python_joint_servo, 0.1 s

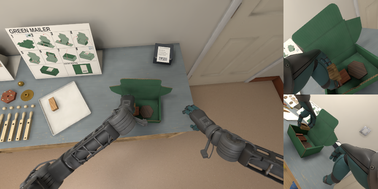R joints -15 79 -35 137 -9 -35 68, 349 -229 945, 21 8 -97, 88 41 22, 60, tips 15 10 124, 21 84 126, 4 84 125, -12 85 122. L joints 8 22 -49 120 -9 -85 52, 410 53 932, 1 0 -100, -100 1 -1, 51, tips 15 -12 124, 21 -78 125, 4 -78 125, -12 -79 122. Torso joints 638. Base. Head 0 69. Camera 216 0 1616, 36 0 -93, 0 -100 0
right.servo_j([-0.267, 1.372, -0.617, 2.395, -0.155, -0.610, 1.194])
right.gripper.move(0.060)
right.move_thumb(0.015, 0.010, 0.124)
right.move_index(0.021, 0.084, 0.126)
right.move_middle(0.004, 0.084, 0.125)
right.move_ring(-0.012, 0.085, 0.122)
left.servo_j([0.142, 0.382, -0.854, 2.098, -0.153, -1.487, 0.908])
left.gripper.move(0.051)
left.move_thumb(0.015, -0.012, 0.124)
left.move_index(0.021, -0.078, 0.125)
left.move_middle(0.004, -0.078, 0.125)
left.move_ring(-0.012, -0.079, 0.122)
torso.move(0.638)
base.move(0.000, 0.000, 0.000)
head.move(-0.001, 1.200)

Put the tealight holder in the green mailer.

right.servo_j([-0.266, 1.371, -0.617, 2.395, -0.153, -0.608, 1.194])
right.move_thumb(0.015, 0.009, 0.125)
right.move_index(0.021, 0.084, 0.125)
right.move_ring(-0.012, 0.084, 0.122)
left.servo_j([0.150, 0.361, -0.864, 2.078, -0.162, -1.486, 0.909])
left.gripper.move(0.036)
left.move_thumb(0.015, -0.027, 0.122)
left.move_index(0.020, -0.069, 0.124)
left.move_middle(0.004, -0.073, 0.124)
left.move_ring(-0.013, -0.078, 0.122)
head.move(0.002, 1.199)
